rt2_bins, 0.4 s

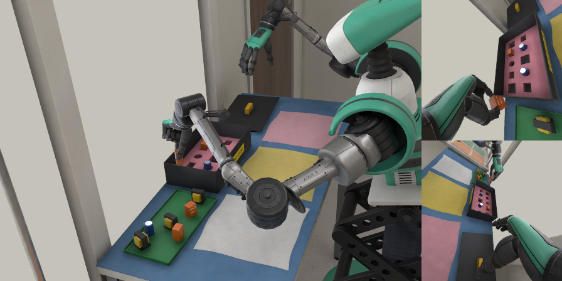R 517 -296 222, 0 0 -100, 41 91 0, 96, tips 15 -12 123, 21 106 124, 4 106 125, -13 107 122, -28 104 102. L 607 207 144, 22 15 -96, -58 82 0, 13, tips 15 -26 124, 16 -64 125, 7 -45 63, -10 -43 56, -22 -42 51. Base. Camera -8 1250 849, 38 -78 -49, -92 -39 -8

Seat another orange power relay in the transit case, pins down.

0 128 128 128 128 128 128 0 128 128 128 128 128 128 128 128 128 128 128 128 128 128 128 134 94 128 128 129 76 255 128 128 128 128 128 128 128 128 128 128 128 128 128 128 128 128 128 128
